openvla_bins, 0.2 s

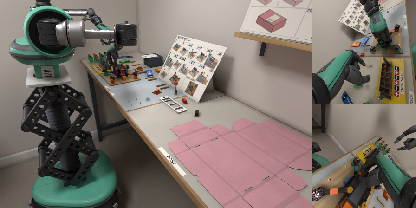R -279 -260 1353, 1 88 48, -73 -32 61, 11, tips 15 33 125, 24 59 126, 6 58 126, -10 40 66, -21 39 59. L -359 -438 1490, 1 88 47, -92 -17 35, 21, tips 15 -22 125, 16 -72 125, 6 -44 75, -10 -40 66, -21 -39 60. Base. Camera 494, -1 -88 -47

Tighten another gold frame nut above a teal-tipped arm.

128 128 128 128 134 131 0 128 130 127 128 128 128 128 127 128 128 128 128 128 128 128 128 128 128 128 128 128 55 128 128 128 128 128 128 128 128 128 128 128 128 128 128 128 128 128 128
